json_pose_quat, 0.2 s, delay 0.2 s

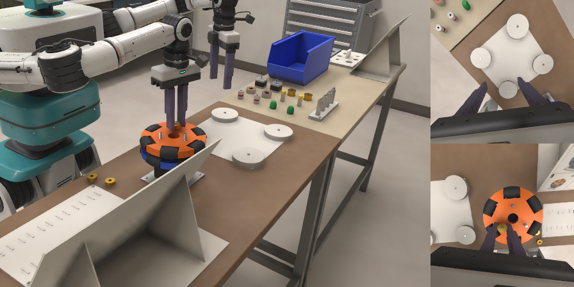R 433 84 1019, 0 0 -100, -29 -96 0, 26. L 409 373 1052, 0 0 -100, 83 -56 0, 87. Base. Camera 1008 -764 1520, -41 78 -48, 87 49 6
{"right": {"position": [0.433, 0.084, 1.019], "rotation": [0.002, -0.990, 0.144, 0.001], "gripper": 0.026}, "left": {"position": [0.409, 0.373, 1.052], "rotation": [0.000, 0.882, 0.471, 0.000], "gripper": 0.087}, "base": [0.000, 0.000, 0.000]}

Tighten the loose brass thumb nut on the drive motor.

{"right": {"rotation": [-0.001, -0.839, 0.544, 0.001], "gripper": 0.014}}
